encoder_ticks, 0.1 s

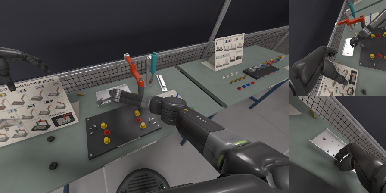R joints 64 -7 -84 49 25 -46 57, 608 130 23, 17 5 -98, 93 32 18, 0, tips 15 41 123, 22 53 125, 5 53 124, -13 52 122, -27 51 109. L joints 83 70 -50 97 97 -86 -7, 451 362 371, 0 0 -100, -82 57 0, 96, tips 15 12 123, 21 -106 124, 4 -106 125, -13 -107 122, -28 -104 102. Torso joints 373. Base. Head -9 47. Camera 73 -8 615, 67 -11 -73, -15 -99 0
2771,1972,1094,2600,2331,1527,2694,0,15,41,123,22,53,125,5,53,124,-13,52,122,-27,51,109,2988,2847,1484,3153,3148,1064,1966,96,15,12,123,21,-106,124,4,-106,125,-13,-107,122,-28,-104,102,373,0,0,2048,1947,2582

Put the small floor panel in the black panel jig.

2765,2010,1082,2681,2239,1531,2746,0,21,80,99,19,30,113,5,43,119,-11,45,119,-27,51,109,2988,2847,1484,3154,3148,1064,1966,96,15,12,123,21,-106,124,4,-106,125,-13,-107,122,-28,-104,102,373,0,0,2048,1947,2582
